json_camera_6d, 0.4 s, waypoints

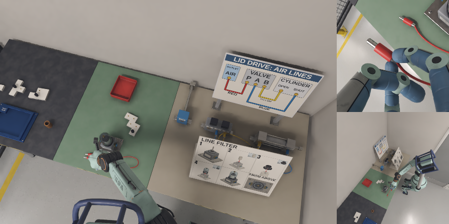R -365 225 1259, -55 10 83, 81 30 50, 16, tips 0 29 102, 9 3 142, -10 4 143. Base. Camera 1408, 0 -38 -92
{"arm": {"position": [-0.365, 0.225, 1.259], "rotation": [0.194, -0.950, 0.245, 0.814, 0.295, 0.500], "gripper": 0.016, "thumb": [0.000, 0.029, 0.102], "index": [0.009, 0.003, 0.142], "middle": [-0.010, 0.004, 0.143]}, "base": [0.000, 0.000, 0.000]}

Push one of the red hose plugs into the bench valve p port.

{"arm": {"position": [-0.292, 0.205, 1.192], "rotation": [0.426, -0.901, 0.088, 0.681, 0.383, 0.624], "gripper": 0.015, "thumb": [0.000, 0.029, 0.102], "index": [-0.009, 0.000, 0.132], "middle": [0.007, 0.001, 0.134]}, "base": [0.001, 0.000, 0.000]}
